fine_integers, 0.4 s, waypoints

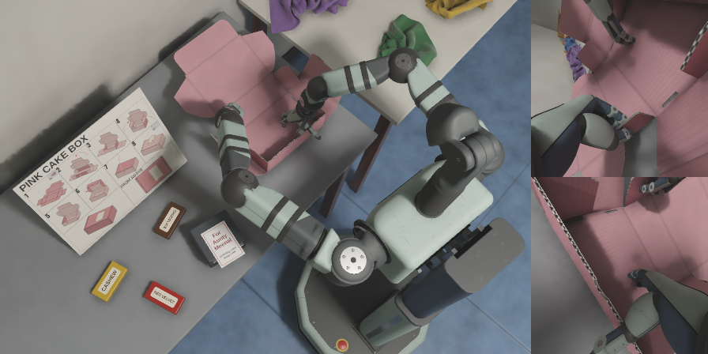R 490 -37 34, -44 -12 -89, 86 22 -46, 81, tips 15 -32 88, 18 110 90, 7 114 89, -11 111 88. L 648 138 65, 32 27 -91, -30 94 18, 0, tips 12 -31 104, 21 -41 105, 3 -44 104, -10 -45 102. Base. Camera -32 560 1585, 28 -25 -93, -62 -79 2
49023,-3681,3364,-17158,-22153,5418,8060,1497,-3160,8815,1771,11003,8974,694,11415,8855,-1062,11102,8751,64811,13769,6464,-3702,27376,3281,0,1248,-3113,10380,2111,-4105,10475,327,-4446,10430,-1012,-4511,10154,0,0,0

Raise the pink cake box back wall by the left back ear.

48547,-3917,1762,-16847,-21863,6007,8060,1600,-2759,9116,1770,11045,8940,364,11449,9123,-1052,11123,8811,61300,13354,6964,-4437,25578,3814,0,1456,-5015,9579,1673,-2964,9965,333,-4003,10241,-979,-4142,10024,-31,-31,-3
